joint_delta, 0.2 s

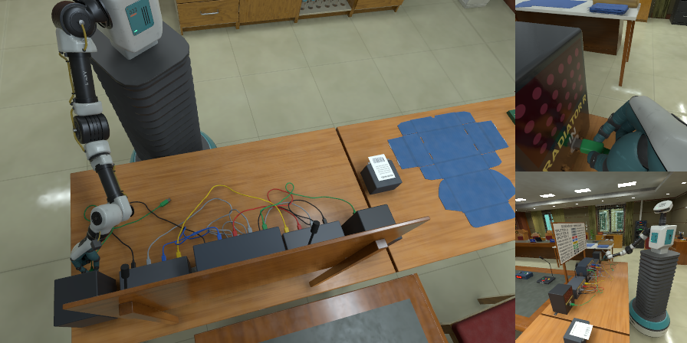R joints 25 28 45 -24 -62 135, 473 -639 55, 49 -29 -82, -54 -84 -2, 3, tips 16 34 125, 17 58 126, 6 45 63, -10 44 56, -22 42 51. Torso joints 433. Base. Camera 944 -455 1231, -26 38 -89, 72 69 8

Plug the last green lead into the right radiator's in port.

R521495472489512501497t504531486i505469484m500500499r500500500l501500501 B500500500
